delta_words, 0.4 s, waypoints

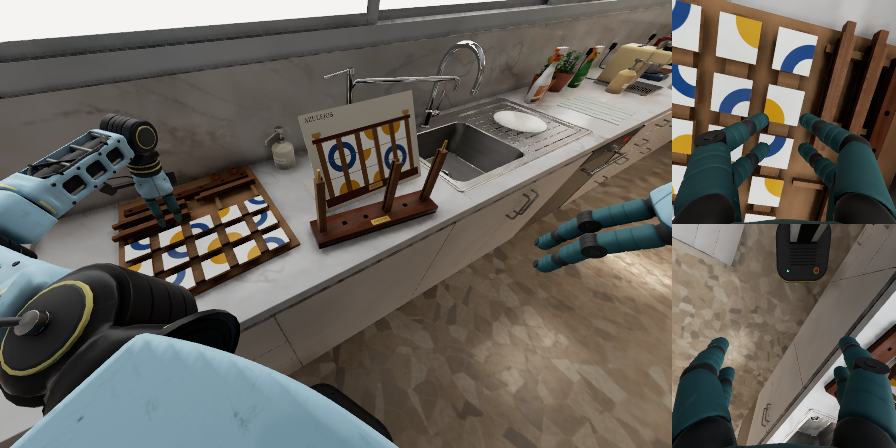R 307 223 118, 0 100 0, -85 0 52, 112, tips 19 -66 131, 19 66 131, -19 66 131, -19 -66 131. L -457 443 422, -17 98 -10, -69 -4 72, 31, tips 19 24 131, 19 -24 131, -19 -24 131, -19 24 131. Base. Head 32 49. Camera 1466, 0 75 66, 100 0 0

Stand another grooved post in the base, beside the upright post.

R right 0 L left 118 down 18 away 9 tipnear 3 cw 11 open 1i500500500m500500500r500501500 B500500500
